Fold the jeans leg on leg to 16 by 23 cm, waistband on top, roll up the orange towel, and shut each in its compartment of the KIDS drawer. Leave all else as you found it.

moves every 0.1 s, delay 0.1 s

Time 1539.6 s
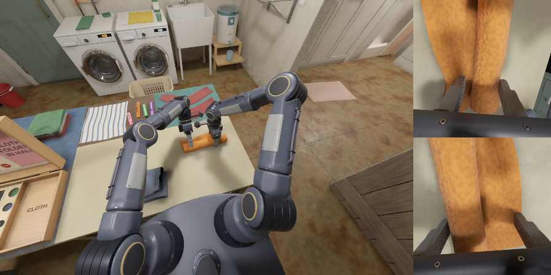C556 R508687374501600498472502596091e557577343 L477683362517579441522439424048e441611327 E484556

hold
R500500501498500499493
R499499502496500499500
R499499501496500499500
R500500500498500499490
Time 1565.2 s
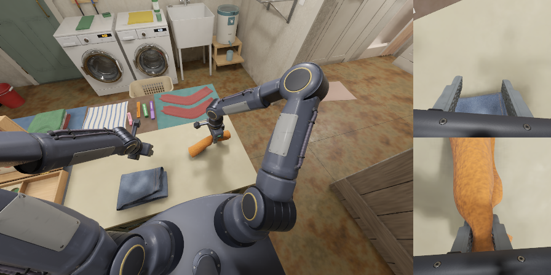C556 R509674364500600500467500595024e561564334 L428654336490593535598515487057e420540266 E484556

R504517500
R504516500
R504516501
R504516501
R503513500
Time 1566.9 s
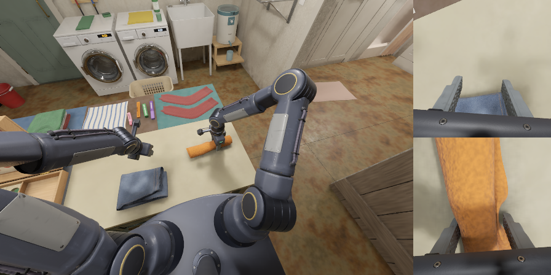C556 R512688365500600500467500595064e560572340 L428654336490593535598515487057e420540266 E484556

hold
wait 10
R497500498500499500507
R493500497
R488500495501499499500 L500499499
R484501493501499499500
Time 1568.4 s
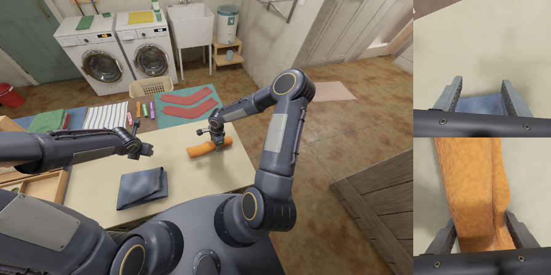C556 R510688365500600500466500594070e559572340 L428654336490593535598515487057e420540266 E484556

R482501492500499500500
R484500493
R487499494
R491499495
R496500497
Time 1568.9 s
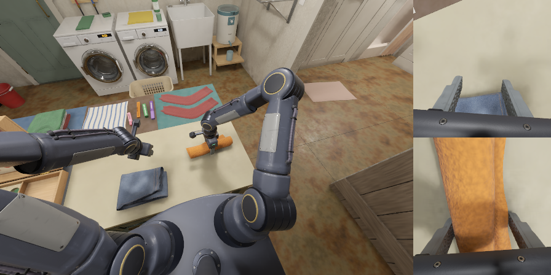C556 R502688361501600500465500594076e552572342 L428654336490593535598515487057e420540266 E484556

hold
hold
hold
hold
L505500500499503501535
L511500502497507501500
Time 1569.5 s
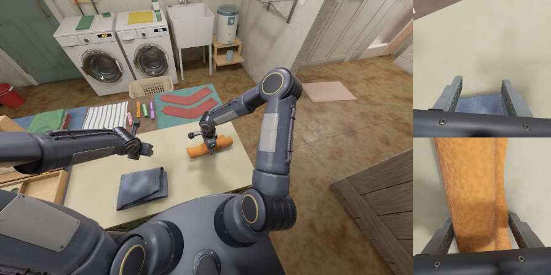C556 R501688361500600500465500594076e551573342 L428654336490593535598515487057e420540266 E484556

L517501504495512501500
L521503505494515502500
L523504506493516502500
L525505506493516502500e497510521
L525506506493516502500
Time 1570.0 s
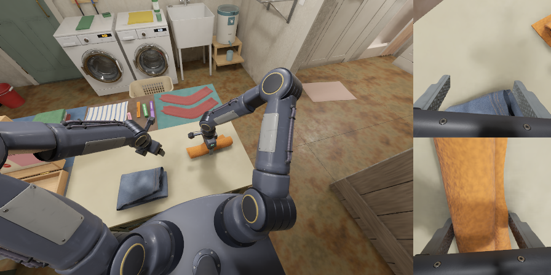C556 R501688361500600500465500594076e551573342 L438656339495596527591516462092e419542273 E484556

L524506506493516502500
L526507506493517502500
L525508506494516502500
L526508507494516501500
L526509507493516501500
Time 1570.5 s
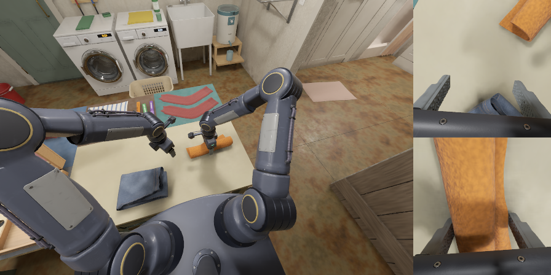C556 R501688361500600500465500594076e551572342 L452660343497599516575512435092e420548285 E484556

L526510507493516502500
L527510507494516502500
L528512508495517500500
L527514508496517499500
R499499499 L528517508496517499500
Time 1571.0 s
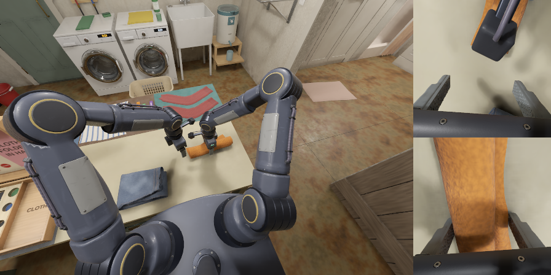C556 R501688361500600500465500594076e551572342 L466666347499600504551504414092e425556298 E484556

L529518508496517499500
L523515507497514500500
L517512505498510500500
L509506502
L502501500500501499500
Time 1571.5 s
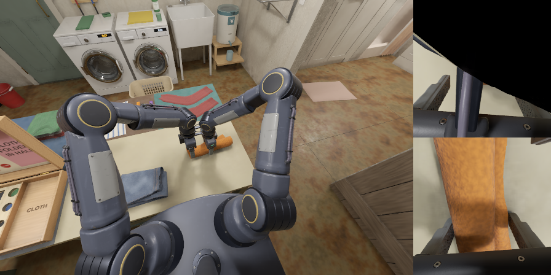C556 R501688361500600500465500594076e551572342 L478674351500600498528498404092e432567310 E484556

hold
hold
R502496500503501501500 L500499498500500500484
R505493501505501502500 L500498498
R509493502504501502500 L501498498
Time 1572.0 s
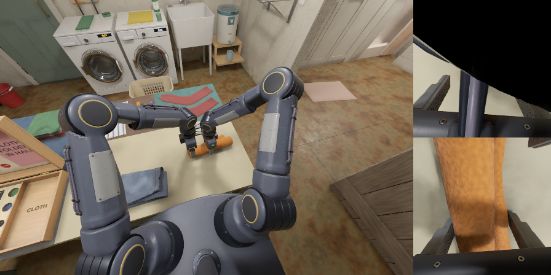C556 R502687361499600503466497594076e551571341 L478674351500600498528498404092e432568310 E484556

R513495504503502501500 L502499499
R516498506 L504500500
R517499507501501500500 L506500501
R518499506500502500500e516502498 L507500501
R517499506 L506500501
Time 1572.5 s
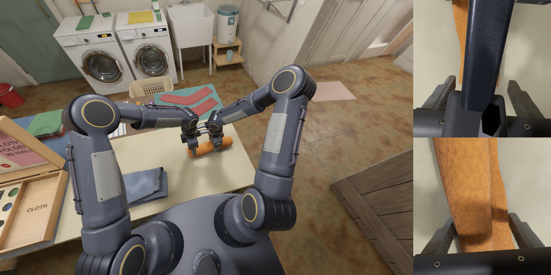C556 R508686364498600507468493595076e556568338 L480674352500600498528498404076e433568311 E484556

R516499506500502500500 L506500501
R516499505 L507500501
R513499504500502500500 L506500500
R509499503 L504499500
R504499501 L502499500
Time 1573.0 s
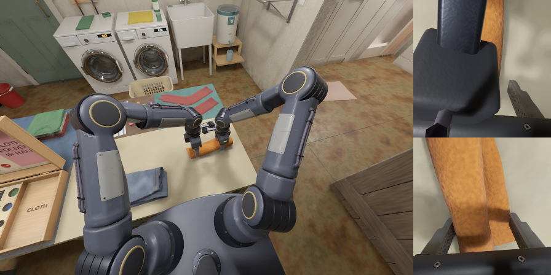C556 R517686367498600506472493596076e563569336 L484674352500600498528498404076e436569312 E484556

hold
hold
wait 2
L499502499501501500497
L499505499
L499508498
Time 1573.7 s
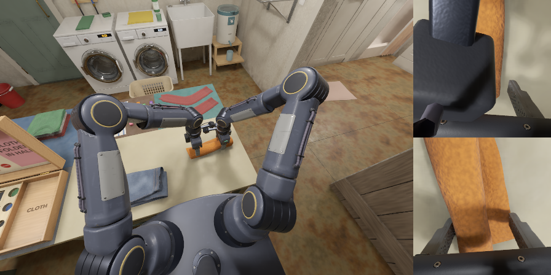C556 R518686368498600506472493596076e564569336 L484675353500600499527499404076e436569312 E484556

R500500499499500500500 L500510498
L500512498
R500500499499501499500 L500512498
L499511499
R499500499499500500500 L499511499
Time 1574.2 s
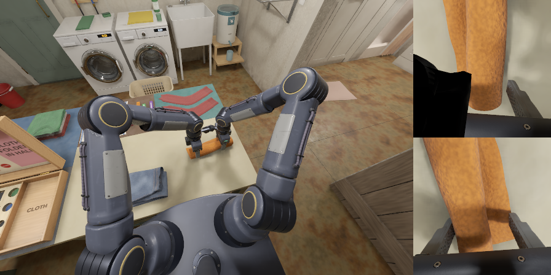C556 R518686368499600505473495596077e564569336 L484681352500600499527499404073e437572314 E484556

R499501499497500499500 L499512499500500499500
R499502499496500499500 L500511499
R499502499496500499500 L499509499
R500502499497500499500 L500506499
R500501498498500499500 L500503499
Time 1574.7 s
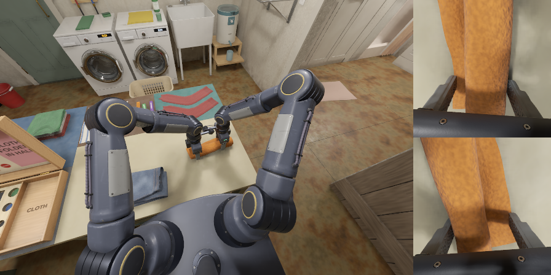C556 R518687368500600499473501596077e564572338 L484687352501600499527498404073e438576316 E484556

hold
hold
hold
R499499502496500499490 L499499500497500500490
R498498503493500498490 L499499500494499499490
R498499502494500498490 L499499500
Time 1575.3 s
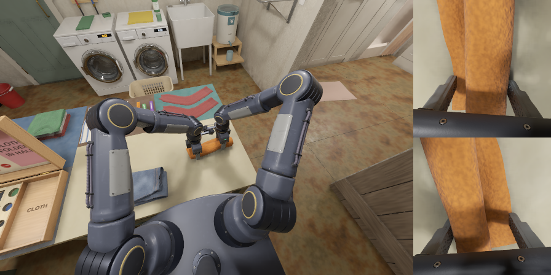C556 R518687368501600496473504596076e563573339 L484687353501600497527497404073e438577317 E484556

hold
L500500498499500500504
R500500498499499500503
hold
R500500499500500500500 L499500499
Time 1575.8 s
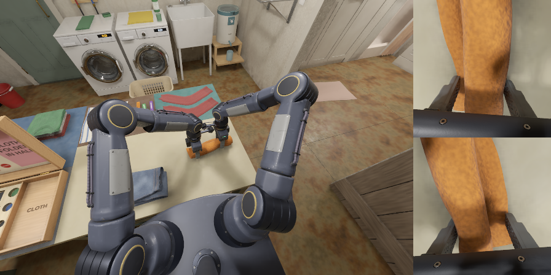C556 R518687369503600491472510596066e563575341 L484687353502600493528493404063e437578317 E484556

hold
hold
hold
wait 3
R499499499496500499490 L499499500497500499492
R499498500492500498490 L499499501493500497500
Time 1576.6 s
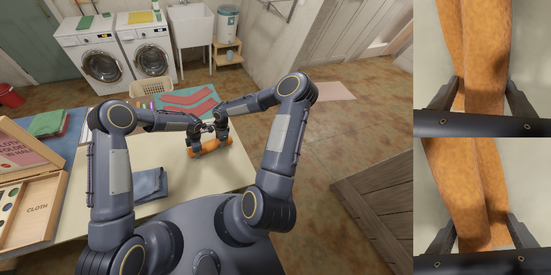C556 R518687369503600491472509596069e563575341 L484687353502600493528493404067e437578318 E484556

R498498501490500497490 L498498502491500497492
R499499501490500497500 L499498501491501497490
R499500499 L499499500494501498500
R500500498498500500503
R500501498 L500501498499500500508
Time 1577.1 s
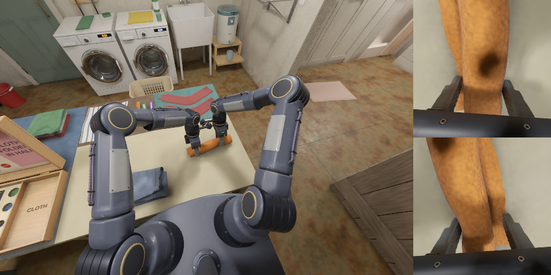C556 R517685370506597478473523593059e561580344 L484686354506598480527480406053e434584320 E484556

L500500498
hold
hold
hold
hold
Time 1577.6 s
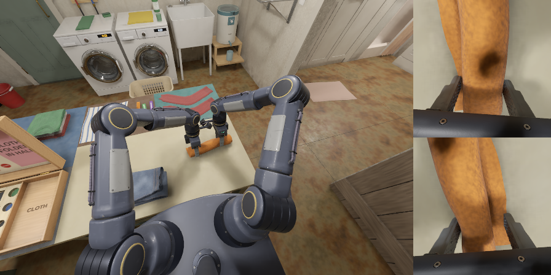C556 R517685370506597477473523593062e561580344 L484686354506598480527479406061e434584320 E484556

hold
R500501500494500498490 L499500500496499499493
R499500502489500496490 L499500501493499498500
R499500502487500496490 L499500502491500497500
R499502501488500496500 L499500501491500497504
R500503500492500498500 L500500500493500498500
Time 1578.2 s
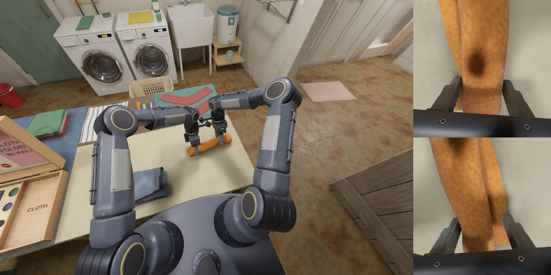C556 R517684371510594466474535590061e558584347 L484685355508596472527471408054e434588322 E484556

R501502498496500499504
L500501499499500500503
hold
L499502499
R500504499
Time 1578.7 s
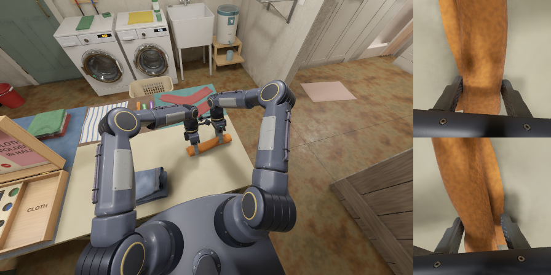C556 R517684371512591460475542587054e556587348 L484685355510594466526465410056e434591323 E484556

hold
hold
R500503501492500498490 L499501500495500499496
R500502503485500496490 L499500501491500497500
R500503503488500497490 L499500501493500498500
hold
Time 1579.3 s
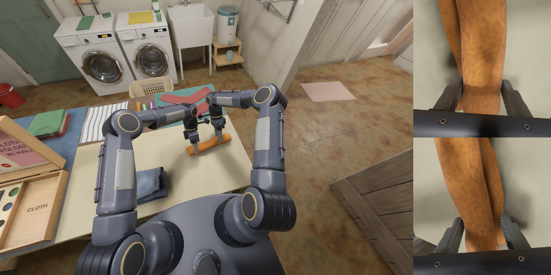C556 R517683373515585449477553581053e552592351 L484684356512590459525457413056e435594324 E484556

R501505498499500500496
R501503496500500500504
hold
hold
R500504498499500500500
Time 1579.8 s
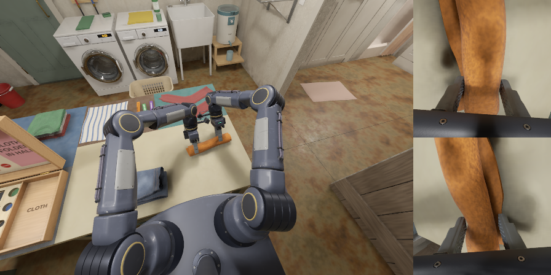C556 R517683373515584448477554581046e551593351 L484684356512590459525457413052e435595324 E484556

hold
hold
R500499498501500500500
R500495499503500501500
R500491499505500501500
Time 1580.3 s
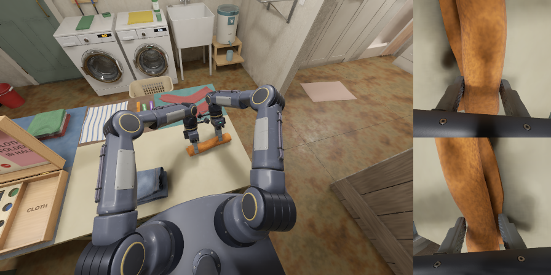C556 R517683372515585449477553581047e551593351 L484684355512590459525457413052e435595324 E484556

R500488499505500501500
R499486500505500502500
R499488500504499502500
R500493499
R500497499501500500500
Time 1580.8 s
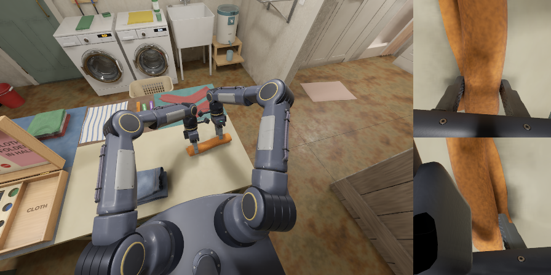C556 R517677373513589456475546585047e554586348 L484684355512590459525457413052e435595324 E484556

hold
hold
R495499496505499502535
R490498493509498505500
R489496492511498506500e513485490
R488497492512498507500
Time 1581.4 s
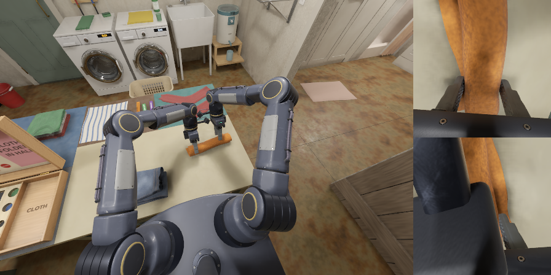C556 R515677371510592462472539588056e556582346 L484684355512590459525457413052e435595324 E484556

R488497493512498507500
R488497492511498506500
R488497492511498506500
R488497492512498507500
R489496493512498507500
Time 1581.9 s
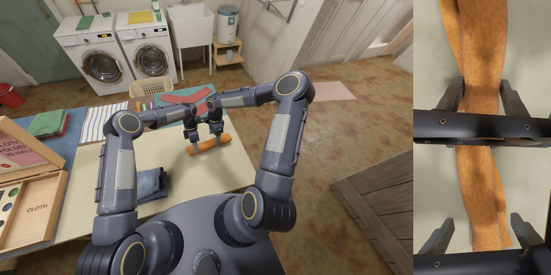C556 R509676368500599483466516592082e561573340 L484684355512590459525457413052e435595324 E484556

R489496493511498506500
R493497495507499504500
hold
R500500499500500500500
hold
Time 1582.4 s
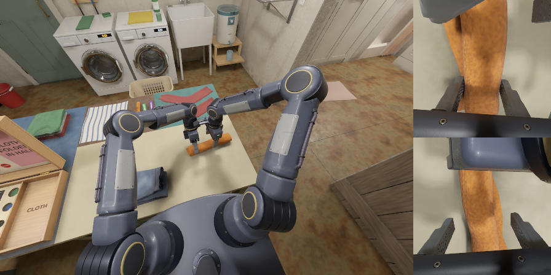C556 R505674365492600498463499593082e563567335 L484684355512590459525457413052e435595324 E484556

R499500499500500500497
R499502500500500500500
R499506500
R498510500500499500500
R498514500
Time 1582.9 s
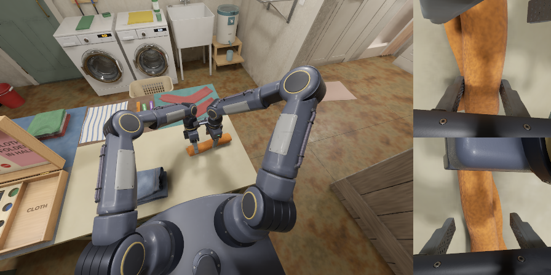C556 R504676366492600498463499593079e562568336 L484684355512590459525457413052e435595324 E484556

R499515500500499500500
R499515500500499500500
R499515499
R500514499
R500511499
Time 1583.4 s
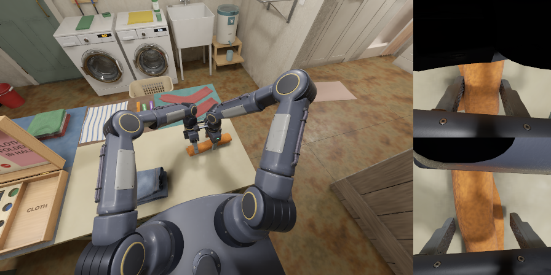C556 R504684366492600497461499592079e560573340 L484684355512590459525457413052e435595324 E484556

R499508499
R499504499
hold
hold
R500499499500500500497
hold
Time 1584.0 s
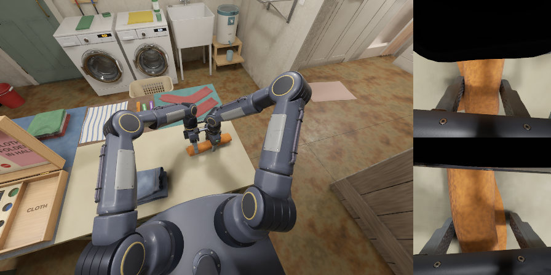C556 R504688366492600497461499592079e559575342 L484684355512590459525457413052e435595324 E484556

R500499498
R500499498500500500497
hold
R500499498500500499497
hold
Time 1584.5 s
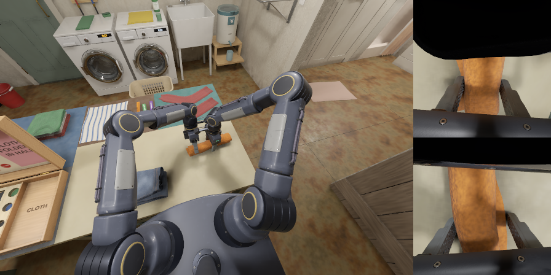C556 R504688366492600497461500592070e560575342 L484684355512590459525457413052e435595324 E484556

R500499498501499500497
hold
R501499498500500500497
hold
R500499498500500500497
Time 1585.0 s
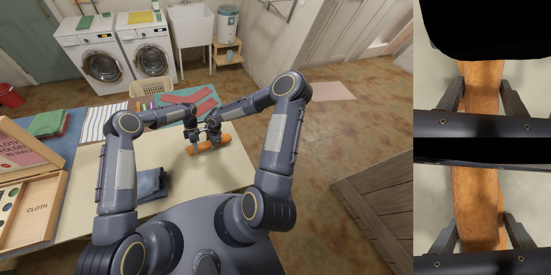C556 R504688365492600497460499592064e559575341 L484684355512590459525457413052e435595324 E484556

hold
R499500499500500500497
R499500499
R500499499500500500497
R500499499
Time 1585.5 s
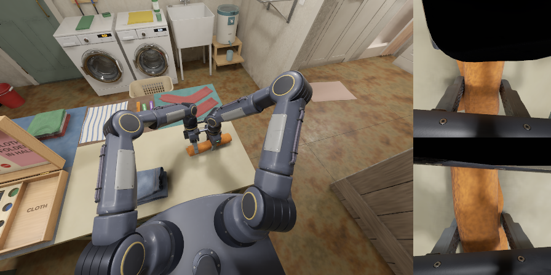C556 R504688365492600497460499592055e559575341 L484684355512590459525457413052e435595324 E484556

R500499499500500500497
hold
R499499499500500500497
hold
R499500499501500500497
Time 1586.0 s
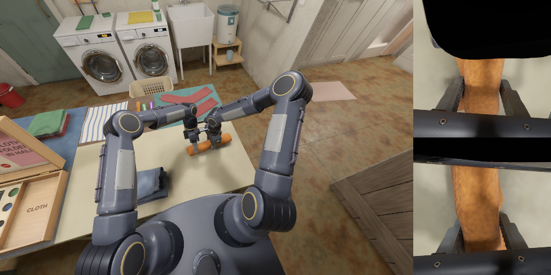C556 R504688365492600497460500592049e560575341 L484684355512590459525457413052e435595324 E484556

R500500499
R500499499500500500497
hold
R499499499500500500497
L500499499
